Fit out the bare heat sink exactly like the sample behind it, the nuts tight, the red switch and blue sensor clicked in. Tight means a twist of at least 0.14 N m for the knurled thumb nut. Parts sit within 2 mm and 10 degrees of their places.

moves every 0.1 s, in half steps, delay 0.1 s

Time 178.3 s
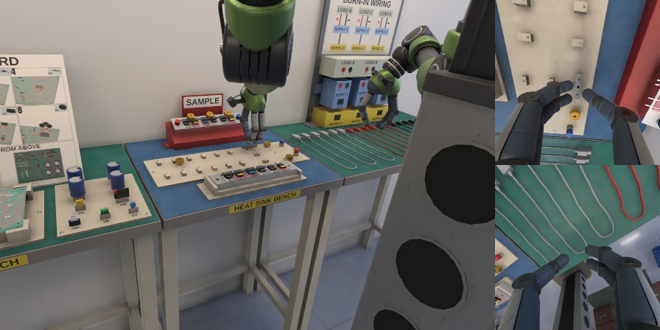C526 R604574480500600500600500497024t500479646i512520647m488520647e601528397 L513591479500600500452500588014t500516646i512485646m488485647e509518380

hold
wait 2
L498504498
L498508498
L498512498
L500514498
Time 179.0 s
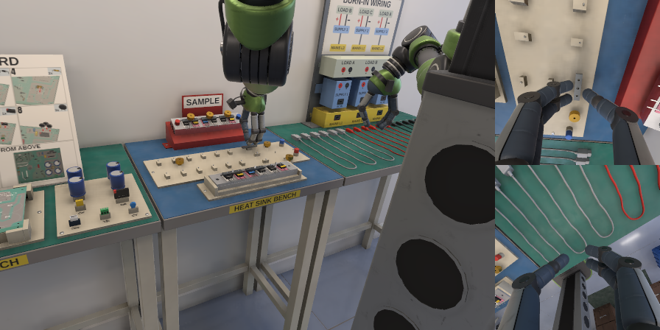C526 R604574480500600500600500497024t500479646i512520647m488520647e601528397 L512593480500600500452500588014t500516646i512485646m488485647e509518381

L500512498
L500510498
hold
hold
hold
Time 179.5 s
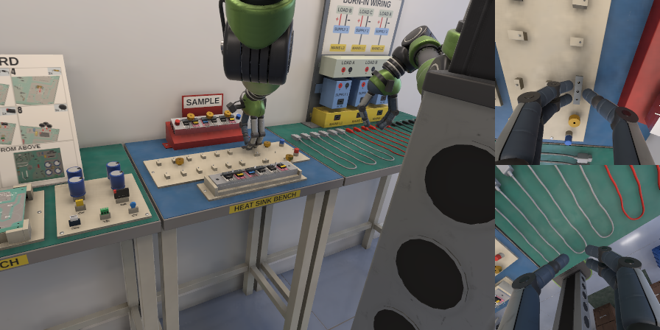C526 R604574480500600500600500497024t500479646i512520647m488520647e601528397 L513595480500600500452500588014t500516646i512485646m488485647e509517381

Lt500495500i500504500m500505500
Lt500494500i500505500m500506500
Lt500494500
Lt500494500i500505500m500506500
Lt500494500i500505500m500506500
Li500505500
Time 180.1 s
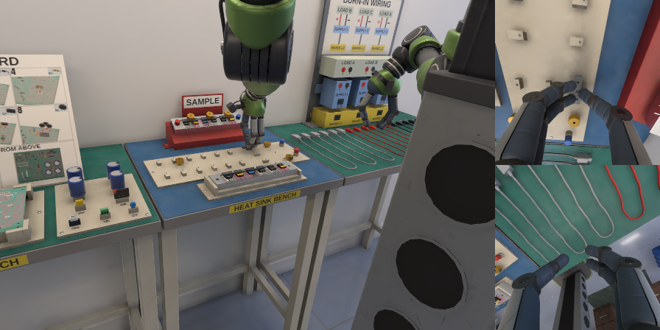C526 R604574480500600500600500497024t500479646i512520647m488520647e601528397 L513595480500600500452500588000t500508646i512491647m488492647e509517381

Lt500498499i500501500m500502499
Lt500496498i500503499m500504498
Lt500495497i500503498m500504498
Lt500495498
hold
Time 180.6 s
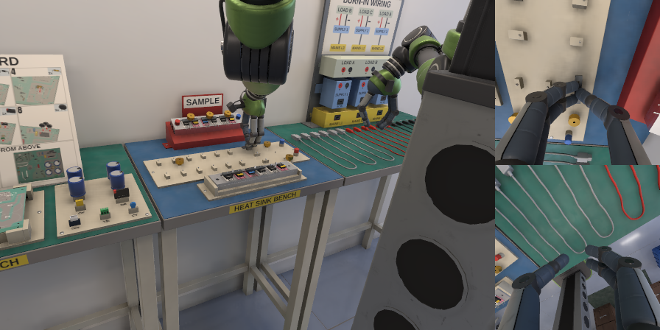C526 R604574480500600500600500497024t500479646i512520647m488520647e601528397 L513595480500600500452500588000t500506645i512493646m488494647e509517381

hold
L498498496
hold
L500494496
L500490498
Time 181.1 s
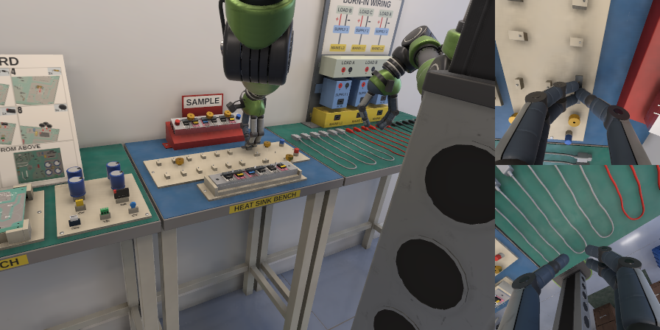C526 R604574481500600500600500497024t500479646i512520647m488520647e601528397 L512594480500600500452500588000t500506645i512493646m488494647e509518381

L500486498
L500482496
L501476490
L506470481500502500500
L515472458
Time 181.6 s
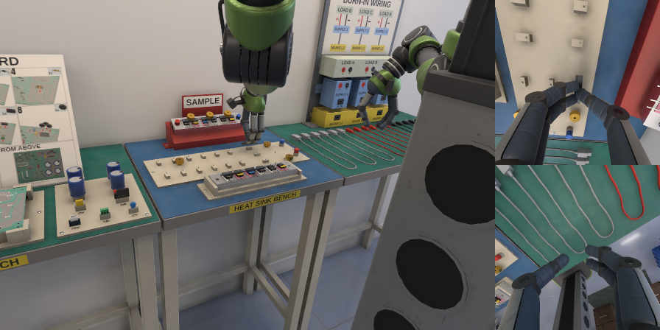C526 R604574481500600500600500497024t500479646i512520647m488520647e601528397 L513590479500600500452500588000t500506645i512493646m488494647e509519379

L526476432500504500500
L537482405500504500500
L543482388500504500500
L546484382500504500500
L545486384500504500500
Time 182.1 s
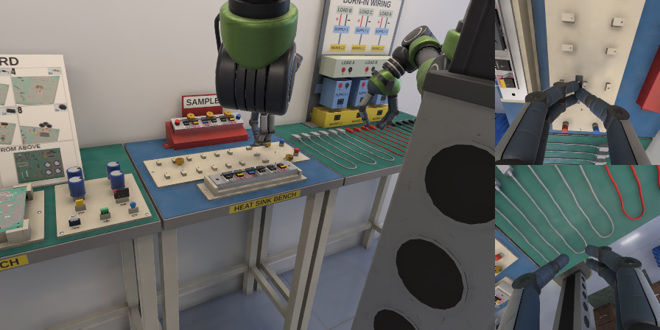C526 R604573480500600500600500497024t500479646i512520647m488520647e601528397 L520586459500600501455499589000t500506645i512493646m488494647e508526359

L540488395498504500500
L535490407498504498500
L528494426498504498500
L521496443
L514498462
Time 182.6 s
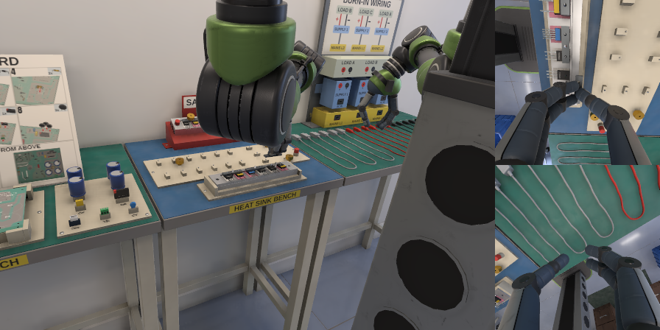C526 R604574480500600500600500497024t500479646i512520647m488520647e601528397 L528584441500600500457500590000t500506645i512493646m488494647e505528344

L509502475
hold
L501504494
hold
L500502498
